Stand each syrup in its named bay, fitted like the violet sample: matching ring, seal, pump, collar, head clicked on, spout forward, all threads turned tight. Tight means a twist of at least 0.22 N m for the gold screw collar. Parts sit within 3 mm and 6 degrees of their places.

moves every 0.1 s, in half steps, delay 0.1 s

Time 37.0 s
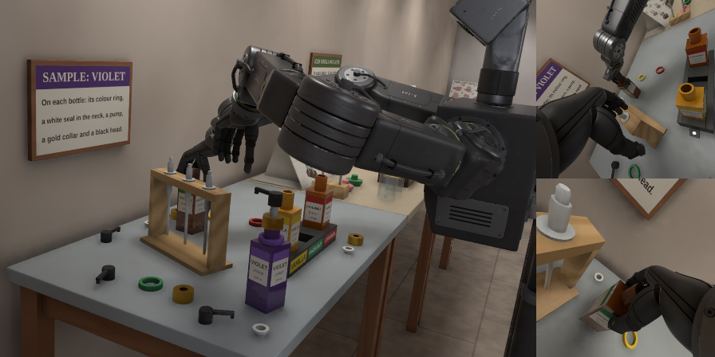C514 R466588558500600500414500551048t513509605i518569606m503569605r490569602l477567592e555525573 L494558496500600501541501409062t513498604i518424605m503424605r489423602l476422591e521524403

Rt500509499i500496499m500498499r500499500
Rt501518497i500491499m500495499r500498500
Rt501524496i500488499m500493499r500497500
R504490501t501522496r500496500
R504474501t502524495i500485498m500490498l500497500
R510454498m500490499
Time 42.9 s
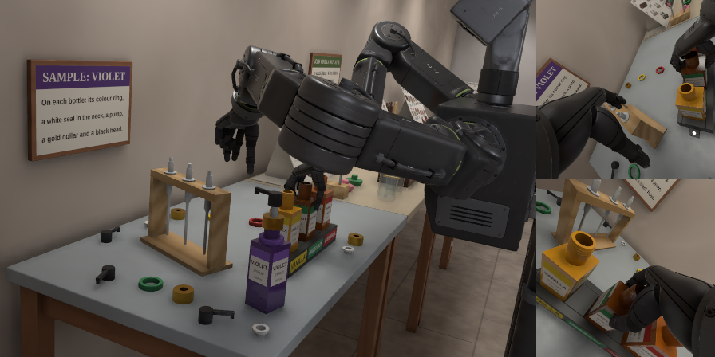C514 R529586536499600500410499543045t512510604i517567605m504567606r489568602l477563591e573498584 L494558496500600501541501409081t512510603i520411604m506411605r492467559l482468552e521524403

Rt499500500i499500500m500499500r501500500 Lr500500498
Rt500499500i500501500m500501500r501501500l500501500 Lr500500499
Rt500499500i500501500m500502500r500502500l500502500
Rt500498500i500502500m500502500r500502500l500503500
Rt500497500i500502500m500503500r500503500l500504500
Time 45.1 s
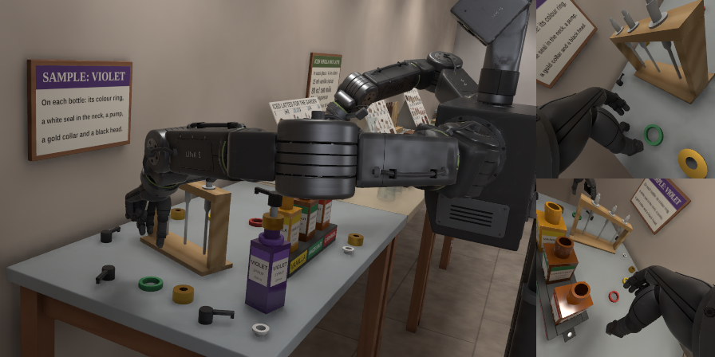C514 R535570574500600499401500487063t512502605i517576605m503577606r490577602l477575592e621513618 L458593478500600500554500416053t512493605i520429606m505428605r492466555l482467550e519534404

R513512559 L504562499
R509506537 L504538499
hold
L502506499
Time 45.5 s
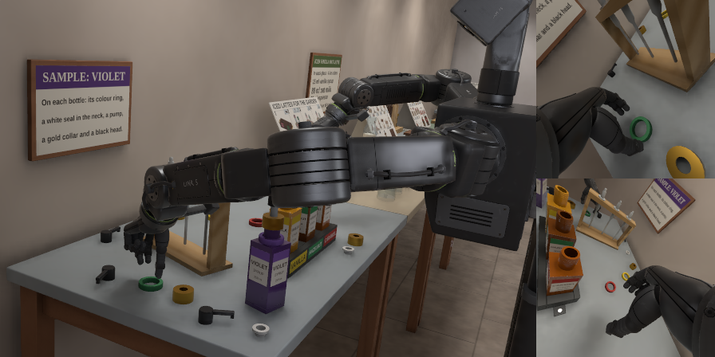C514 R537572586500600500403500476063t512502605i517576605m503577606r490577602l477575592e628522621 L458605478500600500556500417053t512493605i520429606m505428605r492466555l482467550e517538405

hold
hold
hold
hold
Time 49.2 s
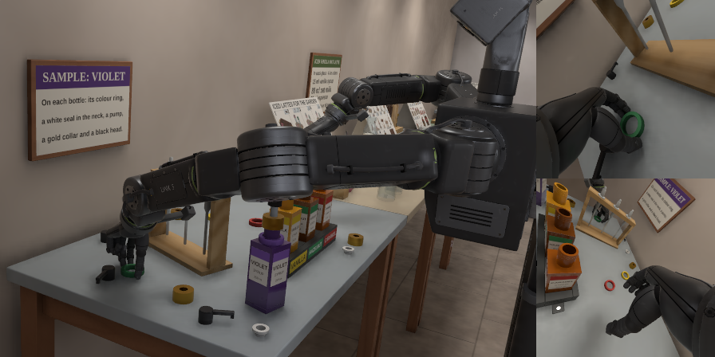C514 R537572586501600500403501476063t512502605i517576605m503577606r490577602l477575592e628522621 L447612491500600500556500417043t513489605i520433606m505434606r492466555l482467550e508541422

Lt500496500i500505500m500505500
Lt500496500i500505500m500505500r500500501
Li500501500m500501500
Lt501490499i500502499m500503499r500500498l500500499
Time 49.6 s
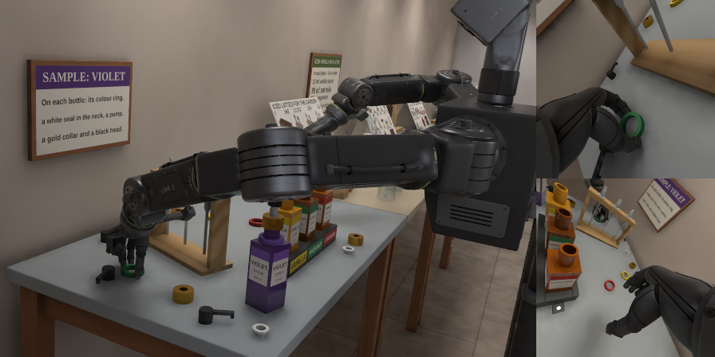C514 R537572586500600500403500476063t512502605i517576605m503577606r490577602l477575592e628522621 L447612491500600500556500417040t512488605i520436606m505436605r492466556l483467550e508541422

L502488499t501484497i499505499m500505498l500500498
L502466499t501484497i499506499m500506498r500500497
L502432499500502500500t501484497i499508499m500509498l500500498
L504398499500506500500t500488498m500508498r500500498l500500498
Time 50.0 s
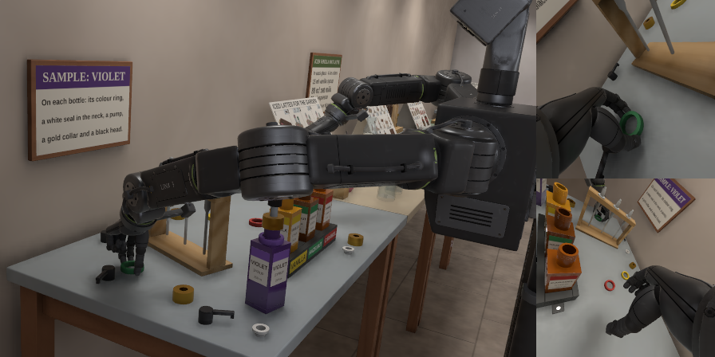C514 R537572586501600500403501476063t512502605i517576605m503577606r490577602l477575592e628522621 L447610491500600500556500417038t513485604i520435605m506435605r492466553l482467548e508541421

L504374499500512500500t500490499i500506500m500507499r500500498e505456490
L503364501500520500500t500488498i500507499r500500498l501500498
L505358502500524500500t501486498m499508498r500500498
L508356505499528498500t501484497i499507499r500500498l500500498
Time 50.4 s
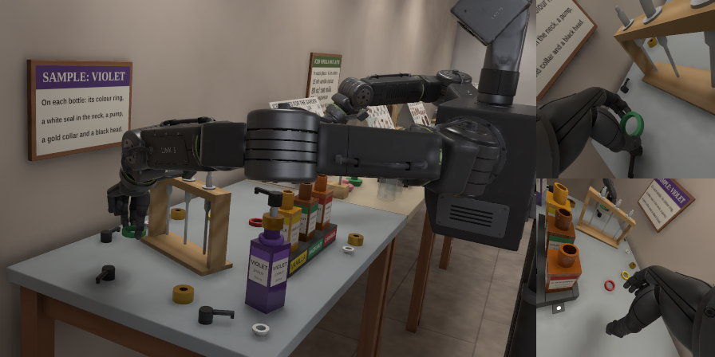C514 R537572586500600500403501476063t512502605i517576605m503577606r490577602l477575592e629522621 L447590491499600500550501413038t513487604i520436605m506436605r492466551l483467546e509534418

L523362511499530498500r500500498
L545372524500532500500l500499498e502456510
L573394538500532500500r499499498
L597424550500530500500
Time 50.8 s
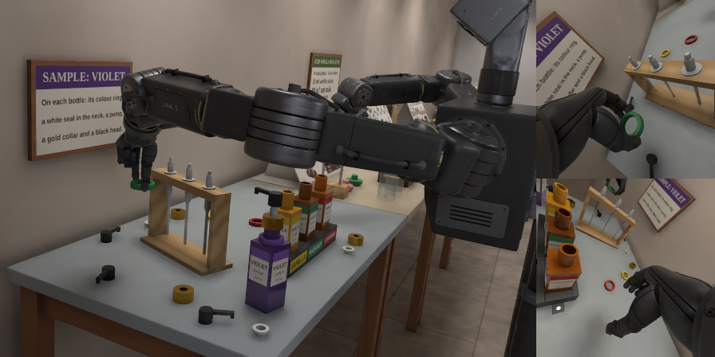C514 R537572586501600500403501476063t512502605i517576605m503577606r490577602l477575592e628522621 L451568493499600500534500406037t513486604i520436605m505436605r492466549l482466544e510528419

L614452557499530498500
L622474562499530498500
L627488565499532498500e500486506
L628494567499532498500r500499499l500499500e498486511
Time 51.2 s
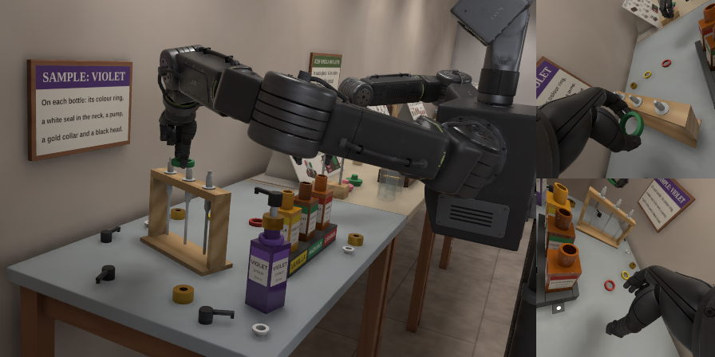C514 R537572586501600500403501476063t512502605i517576605m503577606r490577602l477575592e628522621 L469560503499600500518500402037t513486604i520436605m505436605r491466548l482466543e511524418

L630496566499532498500e494486519
L630498566501530497500e492484526
L630498566501530497500
L630496566501530497500
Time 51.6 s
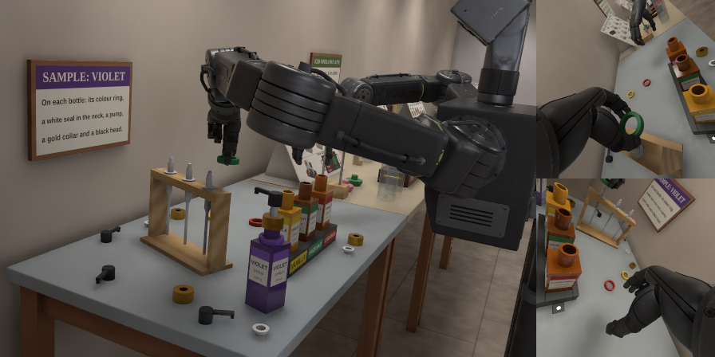C514 R537572586501600500403501476063t512502605i517576605m503577606r490577602l477575592e628522621 L490559514499600499500499400037t513486604i520436605m505436605r491465547l482465543e511521420

L631498568501532497500
L631498568501532497500e484480563
L627506565499528498500e486476569
L625514563499524498500e488476572
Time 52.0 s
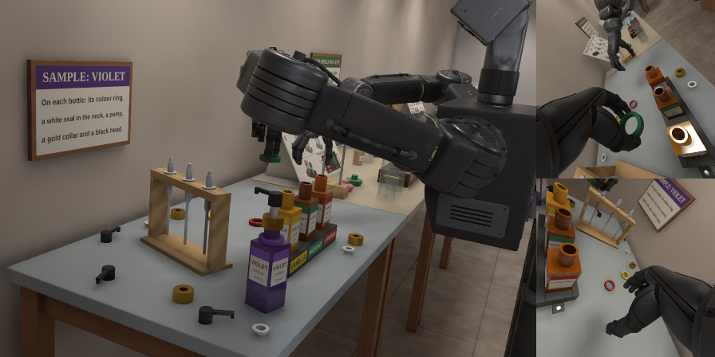C514 R537572586501600500403501476063t512502605i517576605m503577606r490577602l477575592e628522621 L510559526499600499483499402037t513486604i520436605m505436605r491465547l482465543e509518428

L609530554501518497500e490482567
L584546540501512497500e491496557
L555554523
L529548511
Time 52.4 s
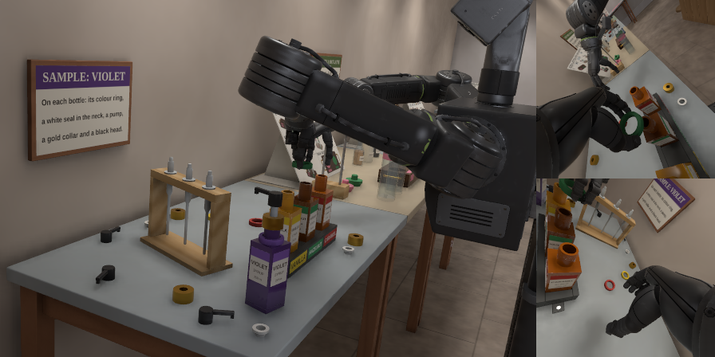C514 R537572587500600500403500476063t512502605i517576605m503577606r490577602l477575592e628522621 L527564534500600499473499404037t513486604i520436605m505436605r491465547l482465543e507514439

L512532504502502499500
L506518500
hold
hold
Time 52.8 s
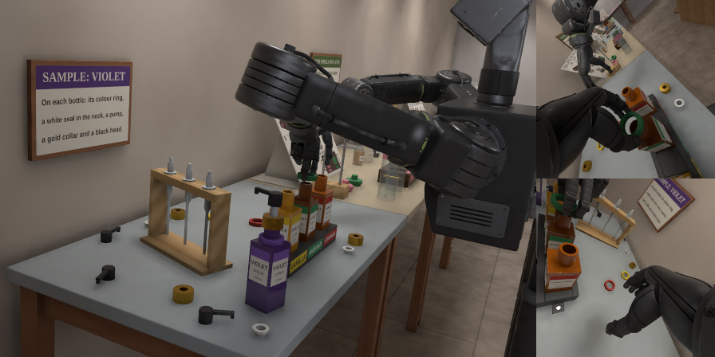C514 R537572586500600500403500476063t512502605i517576605m503577606r490577602l477575592e628522621 L529569535500600499472499404037t513486604i520436605m505436605r491465547l482465543e506516442

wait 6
L499500496
Lt500484497i499508499m501508498r500499500
hold
hold
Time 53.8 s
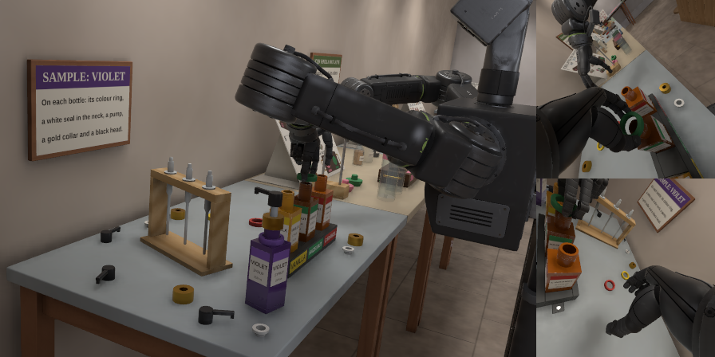C514 R537572587500600500403500476063t512502605i517576605m503577606r490577602l477575592e628522621 L529570535500600499472499404037t512486604i520436605m505436605r491464547l482465543e506516441

Lt500487498i499506499m500507499
Lt500489499i499505499m500505499
hold
Lm500506498
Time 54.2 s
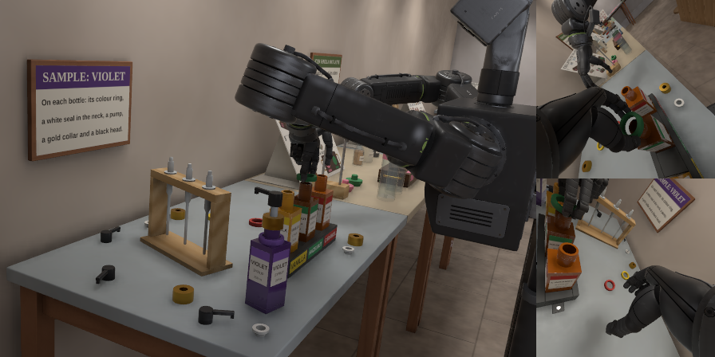C514 R537572587500600500403500476063t512502605i517576605m503577606r490577602l477575592e628522621 L529570535500600499472499404038t512487605i520436605m506436606r492464547l482465543e506516441

L502502499502500499500
L502510499504500499500
L502520499
L501530497
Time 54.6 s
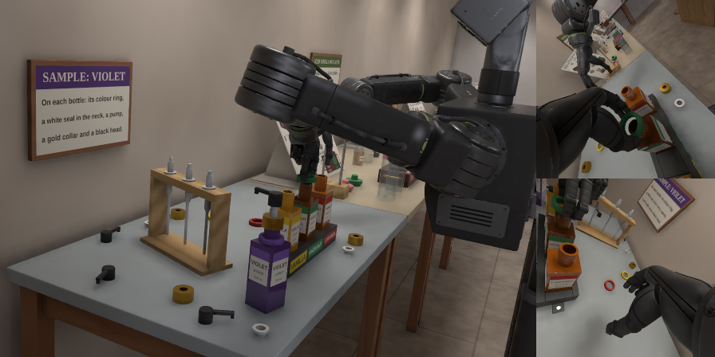C514 R537572587500600500403500476063t512502605i517576605m503577606r490577602l477575592e628522621 L529570535501600500472501404038t511487605i520436605m506436605r492464547l482465543e506517441

L501534497t502488498
L501534497
L501534497
L501528497
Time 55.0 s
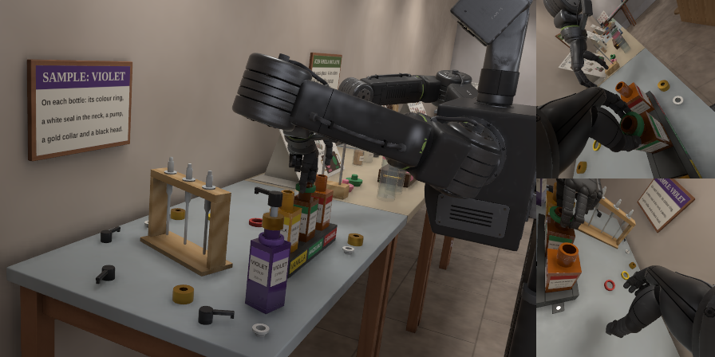C514 R537572587500600500403500476063t512502605i517576605m503577606r490577602l477575592e628522621 L529576535501600501472501404038t513487605i520436605m506436605r492464547l482465543e505520442

L501524497
L503516497
hold
L502502499
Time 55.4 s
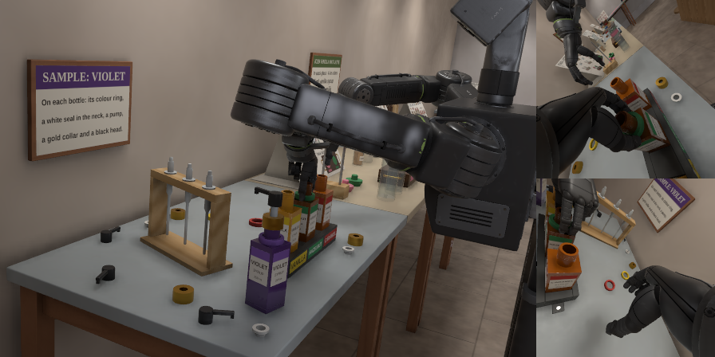C514 R537572587500600500403500476063t512502605i517576605m503577606r490577602l477575592e628522621 L529580535501600501472501404038t513487605i520436605m506436605r492464547l482465543e504522442

L502500499
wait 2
Lt500494500i500503500m500503500
Lt500500501i500500501m500501500
Lt500501500i500499500m500499500
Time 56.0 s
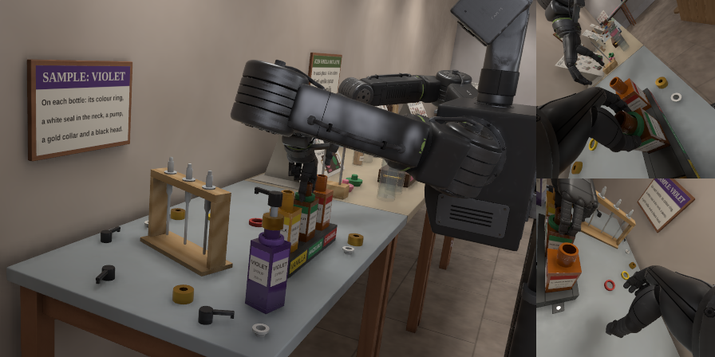C514 R537572587500600500403500476063t512502605i517576605m503577606r490577602l477575592e628522621 L529580535501600501472501404039t513487605i520436606m506436605r492464547l482465543e504522442

Lt500501500i500498500m500498500
Lt500502499i500498499m500497499
Lt500502500i500497500m500497500
Lt500502500i500497500m500497500r500501501l500501501
Lt500501500r500500503l500501503
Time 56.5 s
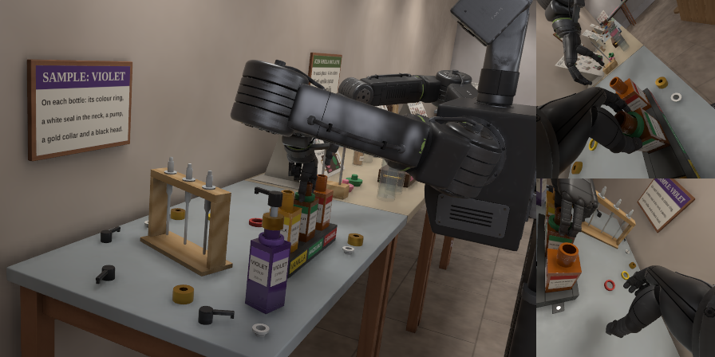C514 R537572587500600500403500476063t512502605i517576605m503577606r490577602l477575592e628522621 L529580535501600501472501404045t512490605i520433605m506432605r492464547l482465543e504522442

R506492504i500501500r500501500 L501488497t500503500i500496500m499496500r500501503e503490501
R512480515 L501468497r500501506l501502503
R520462531 L500442500l501502503
R528444547 L498416505r500501504
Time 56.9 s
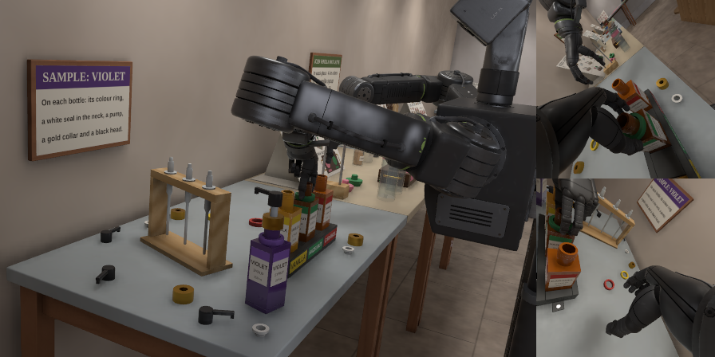C514 R538571588500600500403500476063t512502605i517577605m503577606r490578602l477575592e630522621 L529577535501600501472501404052t512493605i520429606m505429605r492466552l482467547e504520442

R530436555 L492412518r500500502
R529438551501498502500 L484428533r500500501l500500501
R524450542 L474464552e501486549
R517466530 L463506569
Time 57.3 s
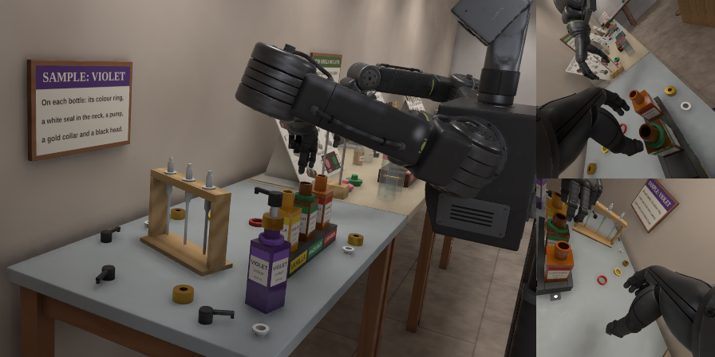C514 R543561597500600500403500476063t512502605i517577605m503577606r490578602l477575592e636524620 L527565539501600501472501404053t512493605i520428606m505428605r492466555l482468549e506516443

R511478517 L455542582l500499501
L453566587
L453580587501498502500
L453586587
